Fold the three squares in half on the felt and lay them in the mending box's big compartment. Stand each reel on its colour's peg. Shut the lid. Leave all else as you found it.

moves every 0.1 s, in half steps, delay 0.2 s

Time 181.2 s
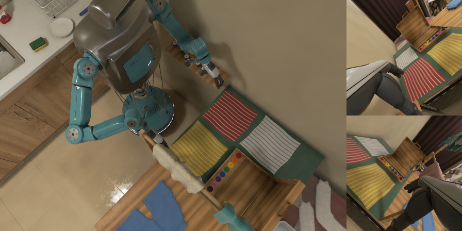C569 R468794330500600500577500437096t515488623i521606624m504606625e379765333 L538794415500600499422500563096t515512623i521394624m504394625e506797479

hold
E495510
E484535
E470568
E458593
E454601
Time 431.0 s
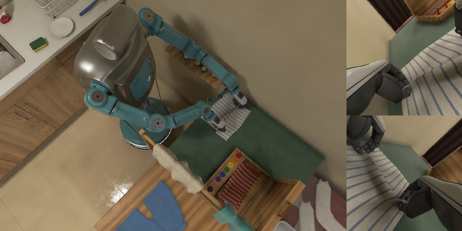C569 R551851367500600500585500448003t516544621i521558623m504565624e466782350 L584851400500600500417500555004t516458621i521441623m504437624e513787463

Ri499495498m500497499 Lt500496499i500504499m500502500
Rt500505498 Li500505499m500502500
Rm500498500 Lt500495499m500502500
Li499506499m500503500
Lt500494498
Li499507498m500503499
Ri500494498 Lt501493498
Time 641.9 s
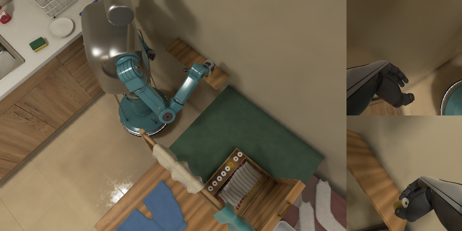C569 R541813434514599499561492579020t515527624i521563625m504563626e477802371 L432927536480594473445466424030t515476624i521431625m504431625e398810552

R538500452500534500500
R538502452500536500500
R540500453498536499500
R538500450498536499500
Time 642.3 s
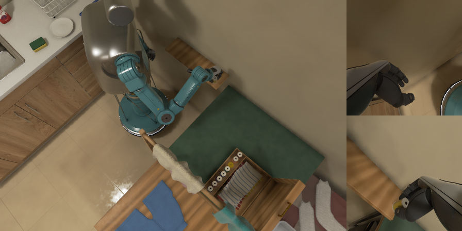C569 R548813425514599496577491563020t515527624i521563625m504563626e476802370 L432927536480594473445466424030t515476624i521431625m504431625e398810552

R537498448500536500500
R535500447500534500500
R535500445498534499500
R535500441499532498500
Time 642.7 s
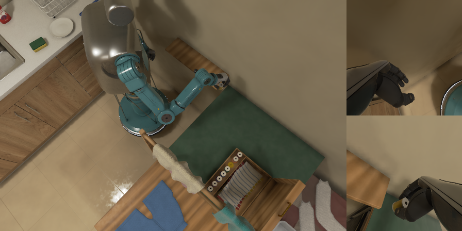C569 R557813412512599492592492538020t515527624i521563625m504563626e477801370 L432927536480594473445466424030t515476624i521431625m504431625e398810552

R534500437501530498500
R531502430500528500500
R528504425500528500500
R528504419498528499500
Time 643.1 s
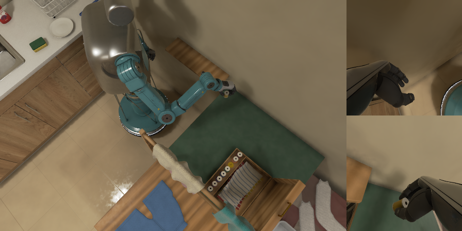C569 R564813399510599490598492516020t515527624i521563625m504563626e478800369 L432927536480594473445466424030t515476624i521431625m504431625e398810552

R525506416498528499500
R522506411500528500500
R521508408500528500500
R519508408498528499500
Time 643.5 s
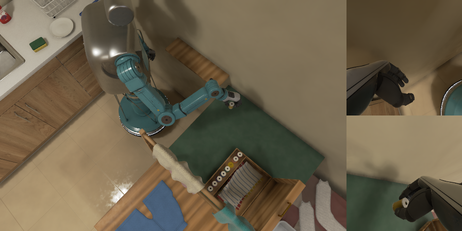C569 R569814383508599488600492497020t515527624i521563625m504563626e479798366 L432927536480594473445466424030t515476624i521431625m504431625e398810552

R517508407498528499500t501509498i499495499m501497499
R515508407498528499500i499494498
R512510410500528500500i499495498
R509510413501528498500i500494498
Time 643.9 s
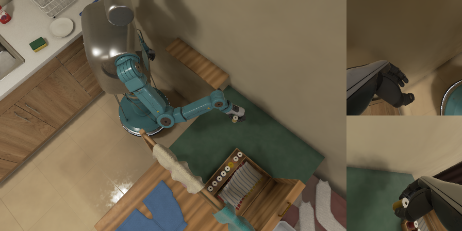C569 R572816362505599486597492477020t515527624i521563626m504563626e479795363 L432927536480594473445466424030t515476624i521431625m504431625e398810552

R504510414498528499500t501510498
R503510418498528499500
R500512423498528499500
R498512431498528499500m500496499
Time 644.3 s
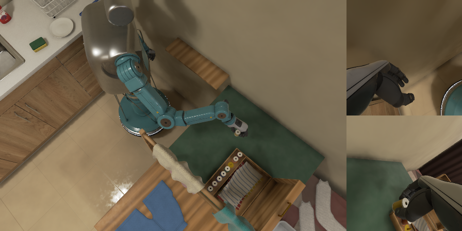C569 R574818344502599486590492457020t515527624i521562625m504563626e481792361 L432927536480594473445466424030t515476624i521431625m504431625e398810552

R494512436500526500500
R492512444500518500500
R489514447498510499500t501509498i499495499m500497499
R489516449498506499500t501507498i499496499
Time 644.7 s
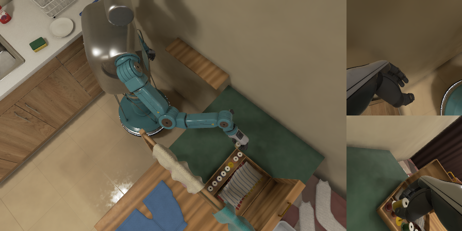C569 R573821329499599486580492440020t515527624i521562625m504563626e483789360 L432927536480594473445466424030t515476624i521431625m504431625e398810552

R488518451500504500500
R487520455500504500500
R485522457500504500500
R482522458498506499500
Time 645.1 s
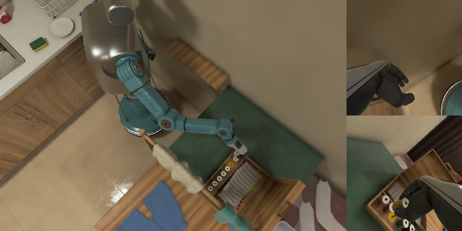C569 R570825317498599485577492436021t515527624i521563625m504563626e482788357 L432927536480594473445466424030t515476624i521431625m504431625e398810552

R481520464
R487514478501502498500
hold
hold
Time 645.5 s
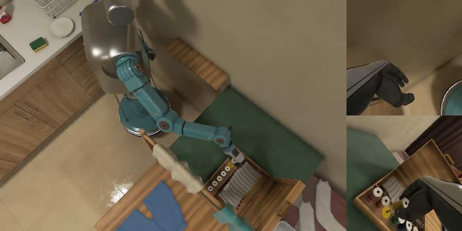C569 R566829310499599485575491434021t515527624i521563625m504563626e479788355 L432927536480594473445466424030t515476624i521431625m504431625e398810552

hold
R502506501
R502514501
R502518501
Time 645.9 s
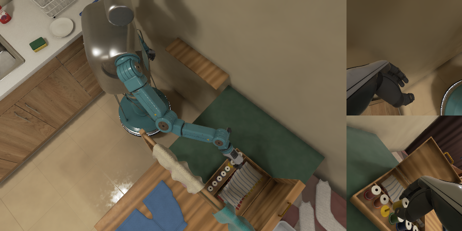C569 R566830309499599485575491434021t515527624i521563625m504563626e480788355 L432927536480594473445466424030t515476624i521431625m504431625e398810552

R500518500
R500516500
R500516500
R500514500
